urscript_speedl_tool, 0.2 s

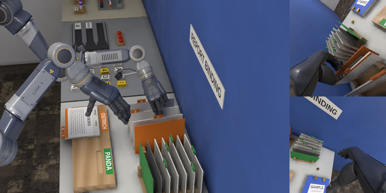R -116 817 1053, 0 100 0, 99 0 -12, 96, tips 15 -12 123, 21 106 124, 4 106 125, -13 107 122, -28 104 102. L 48 1076 1416, 34 94 8, -23 1 97, 11, tips 15 -34 125, 23 -60 125, 6 -60 125, -10 -40 66, -21 -39 59. Base. Camera 2135, 0 58 81, 100 0 0

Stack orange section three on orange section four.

speedl(in_tool([0.000, 0.000, 0.000, 0.00, 0.00, 0.00]), a=5) # right
rq_move(0) # right
set_thumb([0.000, 0.000, 0.000]) # right
set_index([0.000, 0.000, 0.000]) # right
set_middle([0.000, 0.000, 0.000]) # right
set_ring([0.000, 0.000, 0.000]) # right
set_little([0.000, 0.000, 0.000]) # right
speedl(in_tool([0.013, 0.002, 0.049, 0.00, 0.00, 0.00]), a=5) # left
rq_move(224) # left
set_thumb([0.000, 0.000, 0.000]) # left
set_index([0.000, 0.000, 0.000]) # left
set_middle([0.000, 0.000, 0.000]) # left
set_ring([0.000, 0.000, 0.000]) # left
set_little([0.000, 0.000, 0.000]) # left
set_base([0.000, 0.000, 0.00])
